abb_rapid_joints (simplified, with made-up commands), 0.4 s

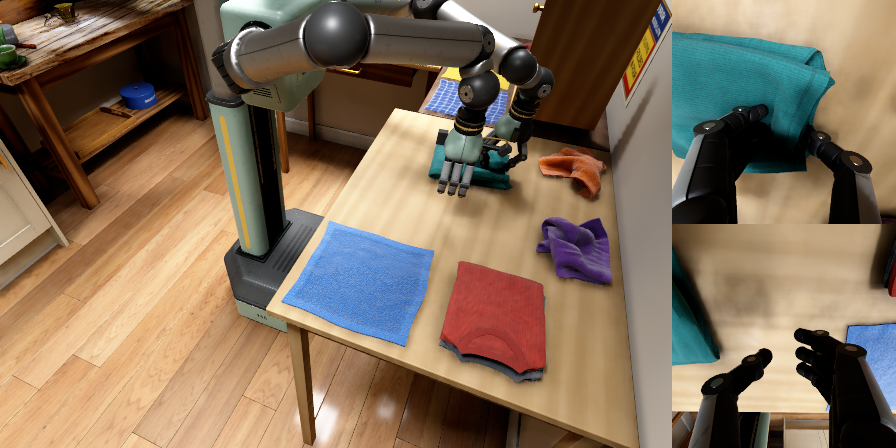R joints 120 28 -121 90 -75 27 -127, 580 -197 909, -1 0 -100, 9 -100 0, 26, tips 0 -23 145, 23 20 147, 0 21 147, -23 21 147. L joints 105 -13 -145 37 -63 59 -30, 670 37 839, -11 -2 -99, 99 9 -11, 36, tips 0 28 145, 23 -26 146, 0 -26 146, -23 -26 147. Torso joints 606. Base. Camera 616 -996 1508, -27 66 -70, 92 39 1
T_ROB_R: MoveAbsJ [120.4,28.0,-121.0,90.1,-74.6,26.8,-126.9], v10, fine, tool0;
T_ROB_R: g_MoveTo 26.1;
T_ROB_R: Set_thumb [0.0,-22.8,145.1];
T_ROB_R: Set_index [23.0,20.5,146.8];
T_ROB_R: Set_middle [0.0,21.0,146.7];
T_ROB_R: Set_ring [-23.0,21.4,146.7];
T_ROB_L: MoveAbsJ [104.6,-12.9,-144.9,37.3,-63.4,59.2,-29.7], v10, fine, tool0;
T_ROB_L: g_MoveTo 36.5;
T_ROB_L: Set_thumb [0.0,28.1,145.0];
T_ROB_L: Set_index [23.0,-26.4,146.3];
T_ROB_L: Set_middle [0.0,-26.1,146.4];
T_ROB_L: Set_ring [-23.0,-26.2,146.9];
Set_torso [605.8];
Set_base [0.0,0.0,0.0];

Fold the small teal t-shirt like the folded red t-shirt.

T_ROB_R: MoveAbsJ [120.5,28.0,-121.0,90.1,-74.7,26.8,-126.9], v10, fine, tool0;
T_ROB_R: Set_thumb [0.0,-23.3,145.5];
T_ROB_R: Set_index [23.0,20.8,146.9];
T_ROB_R: Set_middle [0.0,21.7,146.6];
T_ROB_R: Set_ring [-23.0,21.5,146.7];
T_ROB_L: MoveAbsJ [103.6,-12.4,-140.8,35.4,-66.6,52.9,-32.6], v50, fine, tool0;
T_ROB_L: g_MoveTo 36.9;
T_ROB_L: Set_thumb [0.0,28.2,145.0];
T_ROB_L: Set_index [23.0,-26.5,146.2];
T_ROB_L: Set_middle [0.0,-26.3,146.4];
T_ROB_L: Set_ring [-23.0,-26.5,147.0];
Set_torso [604.9];
